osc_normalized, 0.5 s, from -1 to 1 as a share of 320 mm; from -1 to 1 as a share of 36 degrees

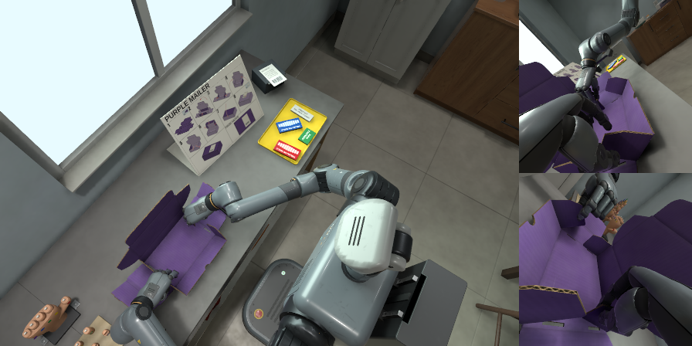R 543 28 46, 30 6 -95, 45 87 20, 0, tips 14 42 122, 24 53 125, 6 45 64, -14 43 57. L 463 244 74, 7 -27 -96, -20 94 -28, 19, tips 17 -22 124, 26 -71 125, 6 -44 75, -13 -40 67. Camera 189 248 1232, 19 -40 -90, -83 -55 6

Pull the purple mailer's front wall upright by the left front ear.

[0.000, -0.001, -0.002, 0.000, 0.000, 0.000, 1.00, 0.000, 0.000, 0.000, 0.000, 0.000, 0.000, 0.000, 0.000, 0.000, 0.000, 0.000, 0.000, -0.002, 0.010, 0.003, -0.001, 0.003, 0.009, 0.91, 0.000, -0.013, 0.000, -0.002, 0.018, 0.000, 0.000, 0.000, 0.000, 0.000, 0.000, 0.000]
